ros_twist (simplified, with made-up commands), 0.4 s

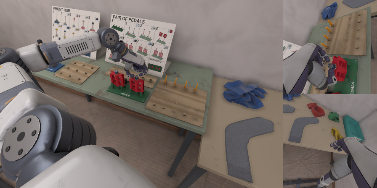R 425 -440 254, 0 0 -100, 100 0 0, 96, tips 15 -12 123, 21 106 124, 4 106 125, -13 107 122, -28 104 102. L 441 459 115, 0 1 -100, -87 49 1, 10, tips 17 -29 107, 18 -65 108, 7 -43 74, -10 -40 66, -21 -39 59. Base. Head 47 46. Camera 104 59 534, 47 51 -72, 74 -68 0

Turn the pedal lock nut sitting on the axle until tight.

right_twist: {linear: {x: 0.000, y: 0.000, z: 0.000}, angular: {x: 0.00, y: 0.00, z: 0.00}}
right_gripper: {position: 0.096}
right_thumb: {thumb_x: 0.000, thumb_y: 0.000, thumb_z: 0.000}
right_index: {index_x: 0.000, index_y: 0.000, index_z: 0.000}
right_middle: {middle_x: 0.000, middle_y: 0.000, middle_z: 0.000}
right_ring: {ring_x: 0.000, ring_y: 0.000, ring_z: 0.000}
right_little: {little_x: 0.000, little_y: 0.000, little_z: 0.000}
left_twist: {linear: {x: -0.002, y: 0.002, z: 0.000}, angular: {x: -0.01, y: -0.01, z: 1.63}}
left_gripper: {position: 0.011}
left_thumb: {thumb_x: 0.000, thumb_y: 0.000, thumb_z: 0.000}
left_index: {index_x: 0.000, index_y: 0.000, index_z: 0.000}
left_middle: {middle_x: 0.000, middle_y: 0.000, middle_z: 0.000}
left_ring: {ring_x: 0.000, ring_y: 0.000, ring_z: 0.000}
left_little: {little_x: 0.000, little_y: 0.000, little_z: 0.000}
cmd_vel: {linear: {x: 0.000, y: 0.000}, angular: {z: 0.000}}
head: {pan: 0.00, tilt: 0.00}
